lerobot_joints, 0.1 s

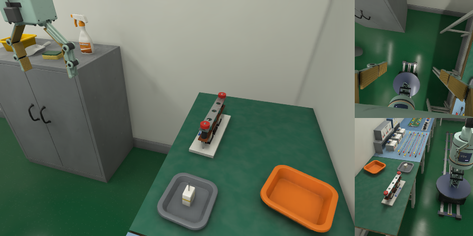R joints 6 21 128 0 32 -6, 584 -54 253, 0 0 -100, 0 -100 0, 176. Torso joints 148. Base. Camera 47 -667 543, 79 25 -56, 30 -95 0
{"j1.pos": 5.5, "j2.pos": 20.7, "j3.pos": 127.7, "j4.pos": 0.0, "j5.pos": 31.6, "j6.pos": -5.5, "grip.pos": 100, "t1.pos": 148.4, "forward.pos": 0.0, "left.pos": 0.0, "turn_left.pos": 0.0}

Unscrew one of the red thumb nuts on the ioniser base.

{"j1.pos": 5.5, "j2.pos": 20.7, "j3.pos": 127.7, "j4.pos": 0.0, "j5.pos": 31.6, "j6.pos": -5.5, "grip.pos": 100, "t1.pos": 148.4, "forward.pos": 0.0, "left.pos": 0.0, "turn_left.pos": 0.0}
